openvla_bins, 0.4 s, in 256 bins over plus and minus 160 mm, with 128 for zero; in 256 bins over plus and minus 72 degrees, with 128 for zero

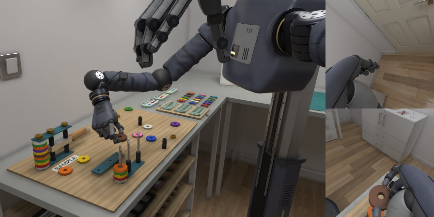R -135 101 899, 43 85 31, -2 35 -94, 26, tips 16 19 107, 16 75 107, 6 45 62, -10 42 56, -22 42 51. L 31 -73 377, -4 94 35, 96 -7 29, 96, tips 15 12 123, 21 -106 124, 4 -106 125, -13 -107 122, -28 -104 102. Camera 1423, 4 -94 -35

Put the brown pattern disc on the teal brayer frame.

128 139 130 128 128 128 29 128 128 128 128 128 128 128 128 128 128 128 128 128 128 128 128 128 128 128 128 128 255 128 128 128 128 128 128 128 128 128 128 128 128 128 128 128
